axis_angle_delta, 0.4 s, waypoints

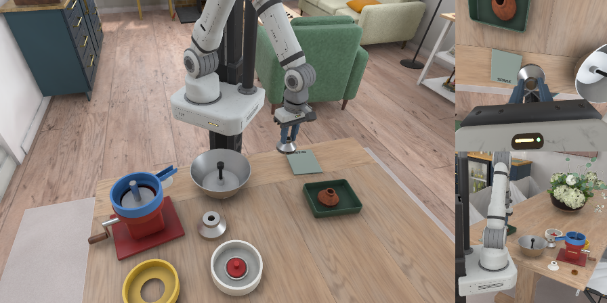R 214 435 160, 0 0 -100, 80 -60 0, 28. Base. Camera 972 600 756, -67 -35 -66, -47 88 0

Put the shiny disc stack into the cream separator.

position: 11.8 -8.0 4.7; rotation: -0.36 -0.31 0.88 0.3; gripper: 0.1
base: 0.0 0.0 0.0
